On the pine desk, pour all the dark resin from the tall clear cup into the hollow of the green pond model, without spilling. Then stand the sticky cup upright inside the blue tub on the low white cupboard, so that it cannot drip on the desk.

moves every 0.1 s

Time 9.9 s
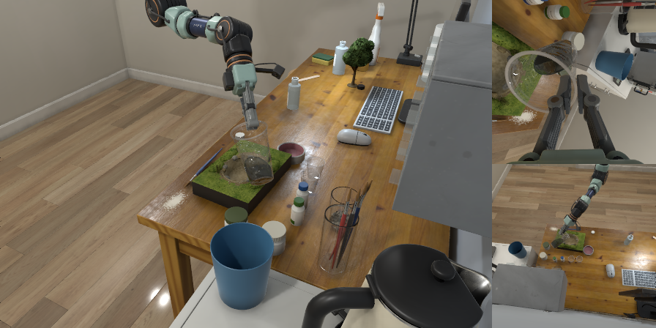C535 R503603441519566427517425437008e440560540

R498509508488499497500
R498508507490500497500
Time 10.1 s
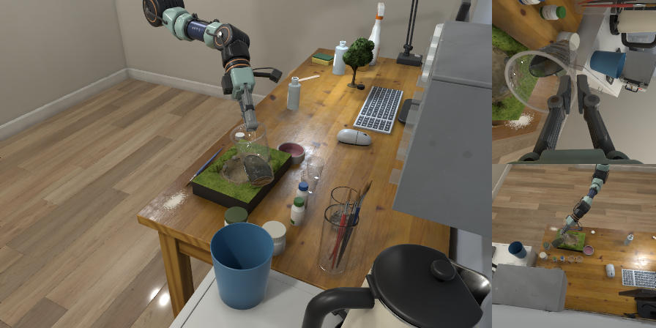C535 R502605443521559422516419443008e437561543

R498507507492500498500
R499505505494500498500
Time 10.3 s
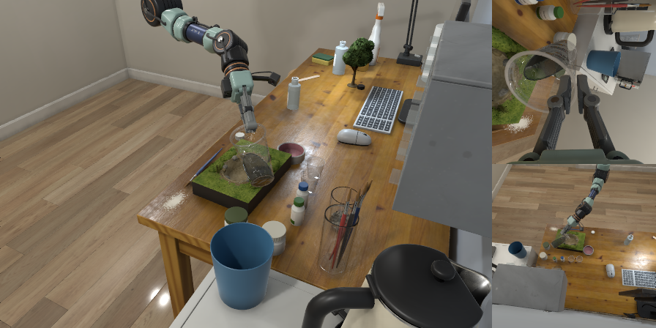C535 R502606444522554419514416448008e436561545

R499505504495500498500
R499504503496500499500
